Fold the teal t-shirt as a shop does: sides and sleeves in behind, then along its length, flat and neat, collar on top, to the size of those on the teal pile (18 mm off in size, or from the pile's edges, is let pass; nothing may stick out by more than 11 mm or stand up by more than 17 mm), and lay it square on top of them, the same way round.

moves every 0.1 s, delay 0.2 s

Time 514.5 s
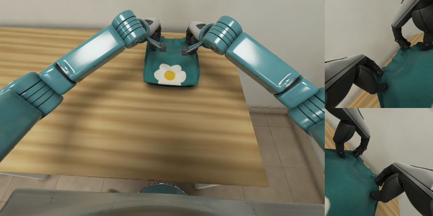C559 R526596376495594533487467593030t515524625i521569626m504569625e586573290 L492596381509594532476533409030t515476625i521431626m504431625e424573300

R500501505 L499502505t500499499
R500501505t500501500 L499502505t499499499
R499501505 L499502505
R499502504 L499502505
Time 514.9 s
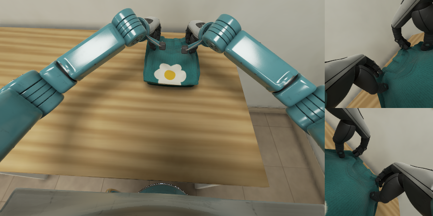C559 R526596378495594533487467593032t515523625i521569626m504569625e585573290 L492596383509594532476533409031t516477625i521431626m504431625e425572300

R499502504t500502500 L498501505
R500501504 L498501505t499499500
R499501505 L499502505
R499501505 L499502505
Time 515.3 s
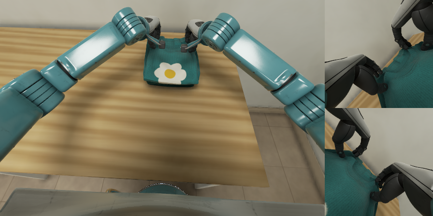C559 R526596379495594533487467593031t515523625i521569626m504569625e584573291 L491596384509594532476533409030t516476624i521431626m504431625e425572301

R499501505t501502499 L499501505
R500501504 L499501504
R500502504 L500502504t499499500
R500501504 L500502504
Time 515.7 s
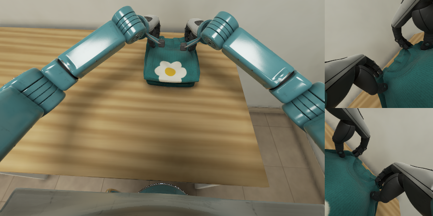C559 R525596381495594533487467593030t515524624i521569626m504569625e583572292 L491596386509594532476533409030t515476624i521431626m504431625e426571301

hold
hold
Rt500501501
hold
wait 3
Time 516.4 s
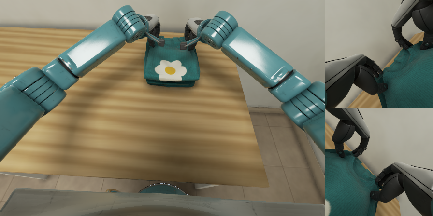C559 R525596382495594533487467593029t515525625i521569626m504569625e582572292 L491596387509594532477533409030t515476624i521431626m504431625e427571301

hold
Rt500500499
hold
hold
hold
hold
hold
Rt500500501
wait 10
Rt499499499
hold
hold
hold
hold
hold
Lt499500501
Rt500500501
hold
hold
hold
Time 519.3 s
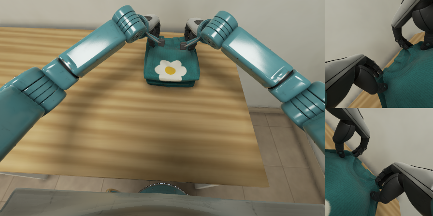C559 R525596382495594533487467593030t515524624i521569626m504569625e582572292 L491596387509594532477533409030t515476625i521431626m504431625e427571301

Lt499499499
hold
hold
hold
hold
Lt499500500
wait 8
Lt500500499
hold
hold
Rt500499499
Lt500500501
hold
hold
hold
Rt500500501
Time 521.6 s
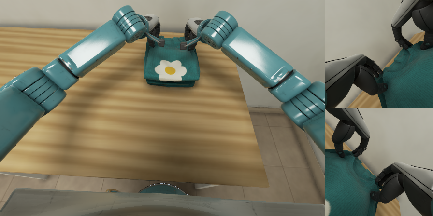C559 R525596382495594533487467593030t515524624i521569626m504569625e582572292 L491596387509594532477533409030t515476624i521431626m504431625e427571301

hold
hold
hold
hold
Lt499500500
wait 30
R499501502498498500500t499497500i500502500m500502500 L500501502498502500500t500502501i500498500m500498500
R499501503497496500500 L501501503496504500500t500503501i500497500
R499501502496496500500t499497500 L502502505495505501500t500505500i500496500m500496500
R499501501496496500500t500498500 L502502504494506501500t499505500
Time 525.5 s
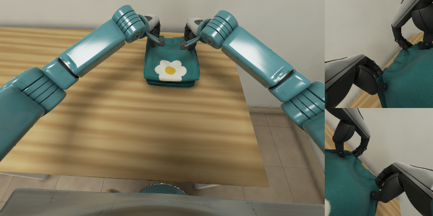C559 R525596382494595532486468594030t515524624i521569626m504569625e582571292 L491596387509595531475532408030t515476624i521431626m504430625e427570302

R499501501497496500500 L501502503493506501500
R500502501497497500500 L501503503492505501500
R500502501497497500500t500498500 L501503502493505501500t499503500
R500501501497498500500t500501500i500498500m500498500 L501503501494504501500t500499500i500501500
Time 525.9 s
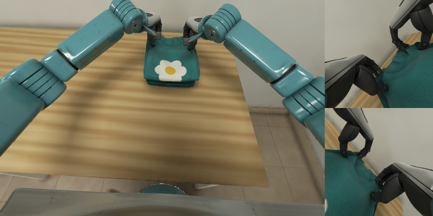C559 R525596383493596527481472594033t515523624i521571626m504571625e582569293 L492596388510597523469525408038t515479625i521427626m504427625e429566304

R500501500498499500500t501507499i500494499m500497499 L500503500495502501500i500502500m500502500
R500502499498499500500t502517496i500488497m500494498 L500502499497501501500t500497500i500504500m500503500
R501502499498500500500t503529491i499481494m500490497 L499502499t500495499i500504499m500502499
R501501499497500500500t504534486i499478492m500488496 L499502499499500500500t501486497i500510498m500505499
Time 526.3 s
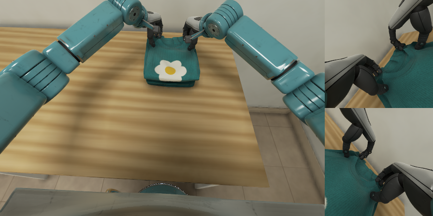C559 R525597382492597522477477594030t515524624i521569626m504570625e581568294 L492597388510599511463514408037t515479625i521428626m504427625e432563305

R500501499496500500500t503526488i499483493m501489497 L499502498t500497500i500503500m500504500
R500501499495500500500t502520491i500484494 L499501498499500500500t501487497i500508498m500504499
R500501499494500500500t502518492i500484495 L499501498499499500500t502476491i499516495m500509497
R501501499495500499500m500494498 Lt504465484i499524490m500513495
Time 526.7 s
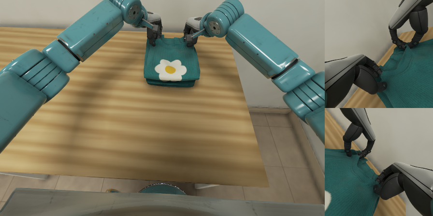C559 R525597382492598518477481595001t517543620i520558623m504559622e581567295 L492598387509599509462512408022t516470623i521435624m504432625e432563305

R500501499495500499500t501516493m500494499 L499501499499499500500
R500502499494500500500t501516493i498485494 L499501499499499501500t503476488i499518493m501508498
R501502500495500500500t501515494i498486495m500494499 L499501499498498501500t503476487i499519492m501505499
R501502499496500500500t501519492i498484494m500493498 L500501499497498500500t503475487i499521491m500505499
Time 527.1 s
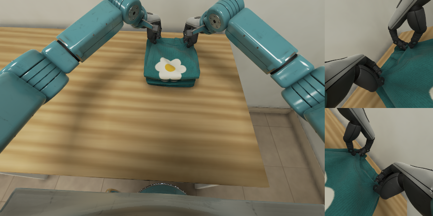C559 R525598381493599510477489597000t517543621i522557624m505558623e579565296 L491598386509599508463511408000t517458620i521442622m504443621e431563305

R501501499497500499500t502523489i498480492m500491497 L499501499497499500500t503475487i497522491m500506499
R501501499497500499500t503527486i497478490m500490496 L499501499498499501500t505481490i494518492m500505499
R500501499498500500500t503530484i496476489m500489495 L499500499498499501500t507481490i498521491m500507498
Rt503531483i496476488m500489495 L499501499498499500500t507482491i498520491
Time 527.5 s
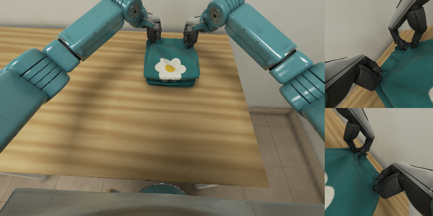C559 R525598380493600504477495597000t517542622i523557625m505556624e577563297 L491598386508600505465507407000t512451618i522444623m504445622e432562306

Rt503531482i496475487m501489494 Lt507485493i500518492m501505498
Rt504532482i497474487m501488494 Lt506488496i499516494m501504499
Rt504532482 Lt506486494i499517493
Lt507478488i498523489m500508497
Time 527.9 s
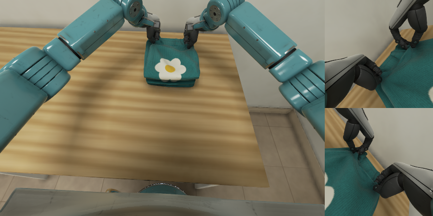C559 R525598380493600502477496597000t516542622i522557625m503555624e577563297 L491598385508600502466505406000t512451619i521445624m503446622e433562306

Ri499473487 L500500499t507475486i497525488m501510496
Ri499473486 Li496525487
Lt508475485m501509495
Rt505533481 L500501500t508474485i498526487m500510495
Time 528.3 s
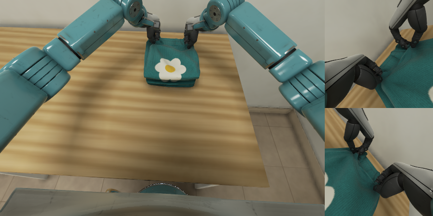C559 R525598380493600502477496597000t516542622i520557625m503555624e577563297 L491598385508600502466505406000t512451619i522445625m504447623e433562306

Lm500510494
hold
Rm502488494 Li497527486m501510494
Lt508473484
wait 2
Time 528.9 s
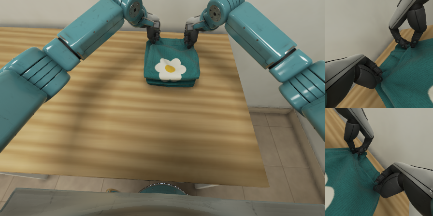C559 R525598380493600502477496597000t516542622i521556625m505555624e577563297 L491598385508600502466505406000t513451620i522445625m505447624e433562306

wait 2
R501500501 L500499501
R501499502 L500497501
R500497503 L500495501
R500495503 L500495502
R500494504 L500494503
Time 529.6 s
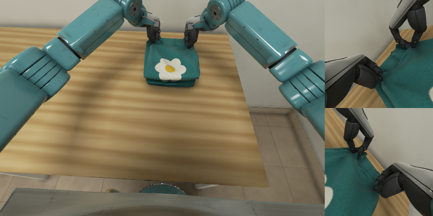C559 R525598380493600502477496597000t516542622i521556625m506555624e577563298 L491598385508600502466505406000t513451620i523445625m506447624e433561306

R500494504 L500494503
R500495503 L500494502
R500496502 L501496501
L501498501
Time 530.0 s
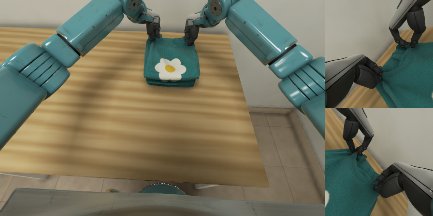C559 R526596382493600502477496597000t516542622i521556625m506555624e576561298 L490595386508600502466505406000t513451620i523445625m506447624e433560306

R500499501
L500500500
hold
hold
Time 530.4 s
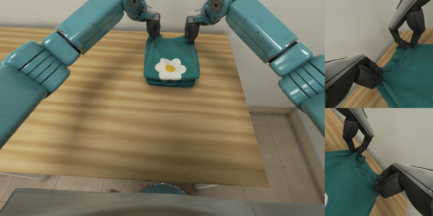C559 R526594383493600502477496597000t516542622i521556625m506555624e575560299 L491594387508600502466505406000t513451620i523445625m506447624e434559307

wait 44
R500499501 L500499501
R500498502 L500497501
R500496503 L500496502
R500495504 L500496502
R500494505 L500495503
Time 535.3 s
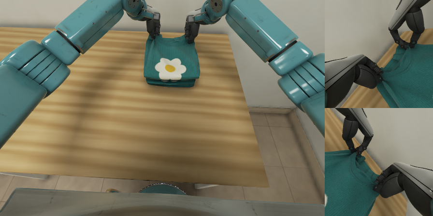C559 R526594383493600502477496597000t516542622i521556625m506555624e575560299 L491593387508600502466505406000t513451620i523445625m506447624e434559307

R501495505 L500495503
R500496504 L500496502
R500497503 L500497502
hold
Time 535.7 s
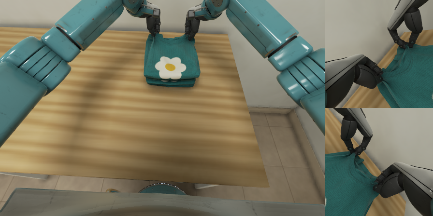C559 R526592385493600502477496597000t516542622i521556625m506555624e573558300 L491592388508600502466505406000t513451620i523445625m506447624e435557307

R500499500
hold
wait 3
R500500501501500500500 L500500501501500500500
R500499503502500500500 L499499502502500500500
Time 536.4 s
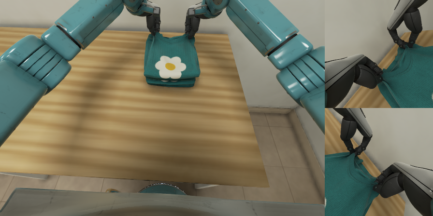C559 R526591386493600502477496597000t516542622i521556625m506555624e573557300 L491591388508600502466505406000t513451620i523445625m506447624e435557307

R499499504502500500500 L499499503502500500500
R499498505503500500500 L499499504503500500500
R499498506504500499500 L499499504503500500500
R499498506504500499500 L499499504503500500500
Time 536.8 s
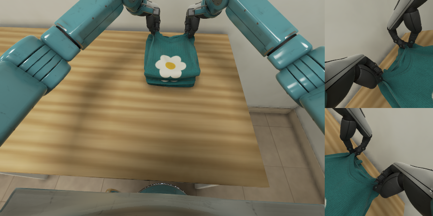C559 R525591387493600505477494597000t516542622i521556625m506555624e573557300 L491591389508600505466507406000t513451620i523445625m506447624e435557307

R498498505504500500500 L499498505504500500500
R499499505504500500500 L499498505504499500500
R500500505 L499499503
R500499504502500500500 L499499502502500499500
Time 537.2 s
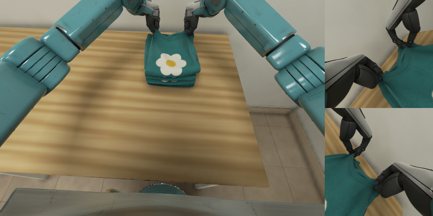C559 R525590389493599511476488596000t516542622i521556625m506555624e572557300 L490590392508599510466512407000t513451620i523445625m506447624e435557307

L499500502
L500500501
hold
hold
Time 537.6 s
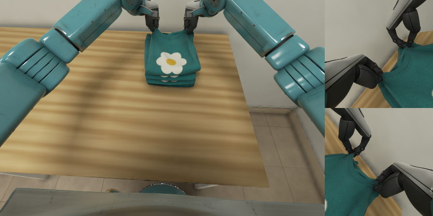C559 R525589391493599513476486596000t516542622i521556625m506555624e572558300 L490590393508599513467515407000t513451620i523445625m506447624e434558307

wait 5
R500500499
R500500497499500500500
R500500496 L501501499
R500500495498500500500
R500500494498501501500
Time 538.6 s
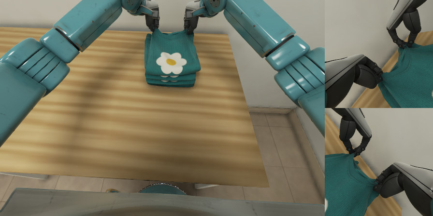C559 R525589390493599512476486596000t516542622i521556625m506555624e572558300 L490590393508599513467515407000t513451620i523445625m506447624e434558307

R500500493498501501500 L500501500
R500501493498500500500 L501502499
R500501493498500500500
R500502492497500500500 L501501499
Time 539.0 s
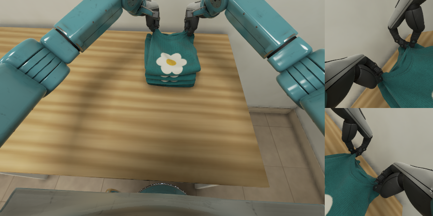C559 R525589388493599510477489597000t516542622i521556625m506555624e573558300 L490590392508599513467515407000t513451620i523445625m506447624e434558307

R501502492497500500500 L501501499
R501503492497500500500 L501502499
R500504492497500500500e505499499
R500505493 L501501500
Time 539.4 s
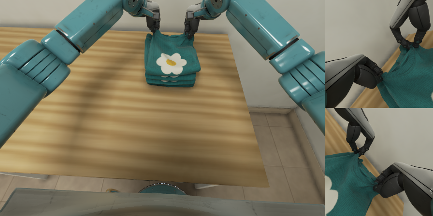C559 R525590384493600506477492597000t516542622i521556625m506555624e575559299 L491591392508599513467515407000t513451620i523445625m506447624e434558307

R501505495498500500500 L501501499
R501506496 L501502499
R500506498
R500506498 L500501500
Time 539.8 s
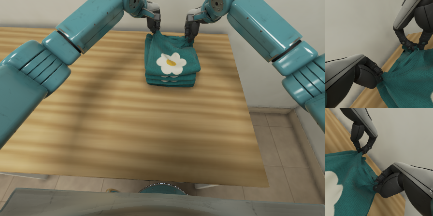C559 R525592381493600503477495597000t516542622i521556625m506555624e577560299 L491591392508599513467515407000t513451620i523445625m506447624e434559307

R500506498499500500500
R500505499 L501501499
R500504499
hold
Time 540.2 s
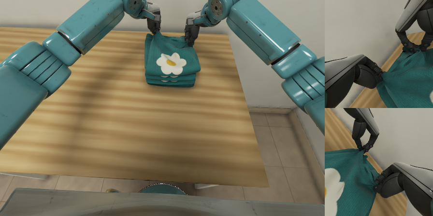C559 R525595380493600502477496597000t516542622i521556625m506555624e577561298 L491592391508599513467515407000t513451620i523445625m506447624e434559307

R500501500
hold
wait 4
R500503502
R500505503499500500500
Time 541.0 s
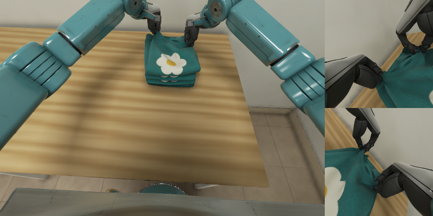C559 R525596380493600502477497597000t516542622i521556625m506555624e577561298 L491592391508599513467515407000t513451620i523445625m506447624e434559307

R500506503498500500500
R500505503498500500500t504532482m499488494
R499503505498500500500t503524488i499480491m499492496
R498501507497500500500t500507498i500492497m499499499
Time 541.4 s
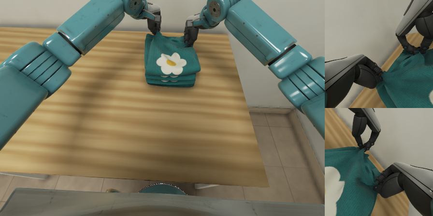C559 R525597381493600500477498597000t516542622i521556625m506555624e576561298 L491592391508599513467515407000t513451620i523445625m506447624e434559307

R498501506497500500500t499492502i501504500m499506501
R499501505498500500500i502502500m499505501
R500501504498500500500t500486502i501509500m499510501
R500501504t500491501i500503500m500504500
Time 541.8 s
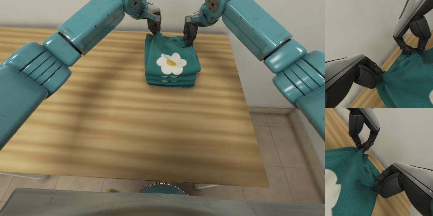C559 R525597383493600496477502597003t515540623i521558625m504557625e572559300 L491592391508599513467515407000t513451620i523445625m506447624e434559307

R499501503t500486501i500507500m500509500
R499500503t500491500i500501500m500505500
R499500503t500487500i500507500m500511500
R499500503501500500500t500492500i500503500m500506500
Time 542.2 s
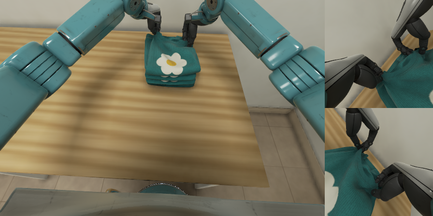C559 R524598384493600494477504597018t515530624i521563625m504563625e569558301 L491592391508599513467515407000t513451620i523445625m506447624e434559307

R499501503t500489499i500507500m500510500
R499501503501500500500
R499500503502500500500t501491499i500507500m500509500
Rt501492500i500507500m500508500
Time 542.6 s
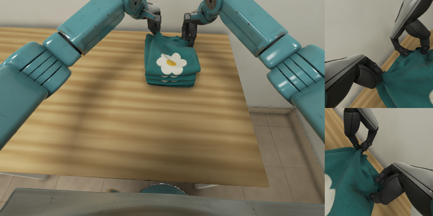C559 R524598386493600495477503597038t515518624i521569625m504573625e568557301 L491592391508599513467515407000t513451620i523445625m506447624e434559307

R500500502502500500500t501493500i500507500m500507500
R499500503503500500500t500493500i500508500m500507500
R499499502503500500500t500496500i500507500m500502500
R500498501504500500500t500500501i499500500
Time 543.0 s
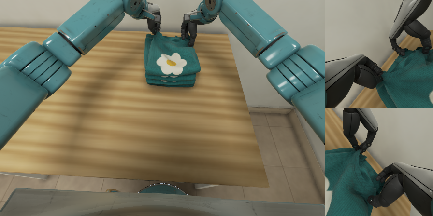C559 R524597387493600498477500597054t516510623i521576625m504582625e568557301 L491592391508599513467515407000t513451620i523445625m506447624e434559307

R500495500505500500500t500517500i499489499m500494500
R500491499506500500500t502533495i499478496m500489498
R500486497506500500500t503542489i500474493m500486497
R500484496505500501500t502529491i500481495m500487498
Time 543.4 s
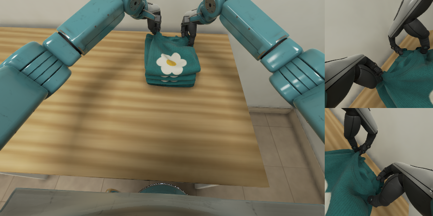C559 R524596388493600505477494597047t516516624i521574625m504581625e570559300 L491592391508599513467515407000t513451620i523445625m506447624e434559307

R500484496504500501500t500509498i500492499
R500486496503501500500t499494504i500499502m500496501
R500491497t498473507i500519504m500507503
Rt498471506i501524504m500513503
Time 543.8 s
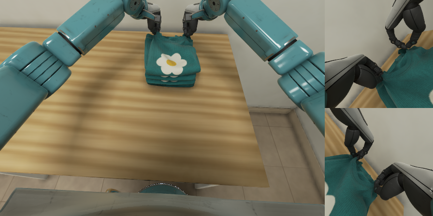C559 R524589386492599512477487596002t517545618i521555621m504567622e575559299 L491592391508599513467515407000t513451620i523445625m506447624e434559307

hold
hold
R500500500t500496500i500503500
hold
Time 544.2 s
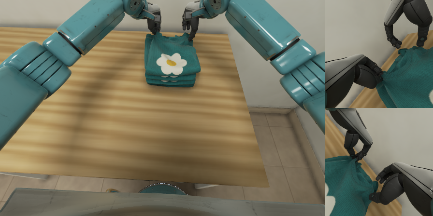C559 R524588386492599513478486597046t515517625i521578626m504578626e575559299 L491592391508599513467515407000t513451620i523445625m506447624e434559307

hold
Rt505501500i500504500
Rt530517498i501519498m500511501
Rt550540486i503543489m500535500
Rt550561468i504552478m500557489
